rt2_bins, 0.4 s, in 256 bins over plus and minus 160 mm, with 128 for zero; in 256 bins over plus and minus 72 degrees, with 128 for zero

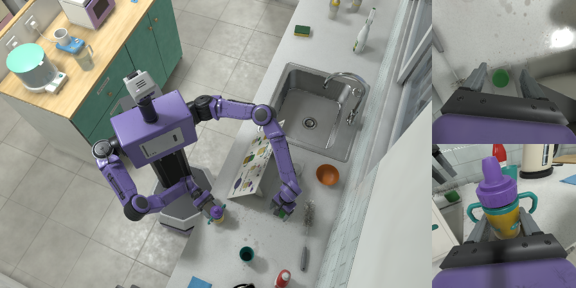R 465 91 41, 93 30 -21, 31 -95 0, 60. L 607 349 104, 10 -24 -97, -96 -29 -2, 72. Base. Camera 940 -27 1735, -43 15 -89, 44 89 -6

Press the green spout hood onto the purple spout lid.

0 128 128 128 128 128 128 119 123 144 114 125 129 139 59 128 128 128
